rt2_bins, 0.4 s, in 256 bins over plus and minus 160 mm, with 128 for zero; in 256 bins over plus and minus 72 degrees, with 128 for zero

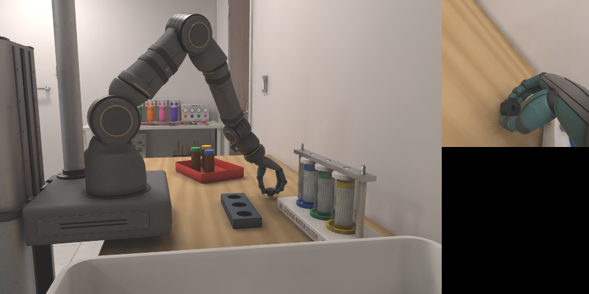R 486 194 25, 0 0 -100, 100 0 0, 27, tips 13 20 104, 20 60 105, 5 60 105. Base. Camera 144 -812 328, 18 97 -16, 98 -19 0

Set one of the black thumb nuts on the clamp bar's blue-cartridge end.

0 130 123 195 128 129 127 215 128 128 128 128 128 128 128 128 128 128 128 128
